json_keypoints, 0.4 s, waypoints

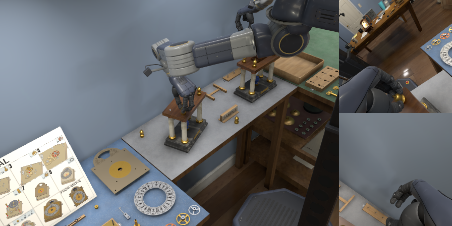R 444 -282 1133, 0 -1 -100, 98 -18 1, 28, tips 15 25 125, 24 68 125, 6 68 125, -10 40 66, -21 39 59. L 424 257 1039, 0 0 -100, 98 -20 0, 10, tips 15 -33 125, 25 -58 126, 6 -60 125, -10 -43 56, -22 -42 51. Base. Camera -210 1108 1889, 49 -60 -63, -80 -59 -7
{"right": {"points": [443.1, -281.2, 1253.3, 420.2, -277.6, 1133.2, 467.0, -286.2, 1133.5], "thumb": [14.7, 25.4, 124.7], "index": [23.7, 67.9, 125.4], "middle": [6.2, 68.1, 125.2], "ring": [-9.8, 40.2, 65.8], "little": [-21.3, 39.2, 59.2]}, "left": {"points": [423.8, 256.8, 1158.8, 439.1, 253.7, 1038.9, 409.4, 259.7, 1038.7], "thumb": [14.8, -33.3, 124.5], "index": [25.0, -57.6, 126.0], "middle": [6.0, -59.6, 125.2], "ring": [-10.4, -43.2, 55.9], "little": [-21.8, -41.6, 50.6]}, "base": [0.0, 0.0, 0.000]}

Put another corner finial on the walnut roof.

{"right": {"points": [443.5, -281.0, 1253.2, 420.5, -277.3, 1133.1, 467.4, -286.0, 1133.3], "thumb": [14.6, 25.5, 124.7], "index": [23.7, 68.0, 125.4], "middle": [5.7, 68.4, 125.1], "ring": [-9.8, 40.2, 66.1], "little": [-21.0, 39.1, 59.2]}, "left": {"points": [424.3, 257.2, 1158.4, 442.5, 265.0, 1038.4, 406.2, 248.0, 1038.4], "thumb": [14.7, -27.8, 124.7], "index": [25.3, -64.6, 126.0], "middle": [5.4, -64.4, 125.7], "ring": [-10.4, -42.8, 56.8], "little": [-21.1, -40.8, 51.3]}, "base": [0.0, 0.1, 0.000]}
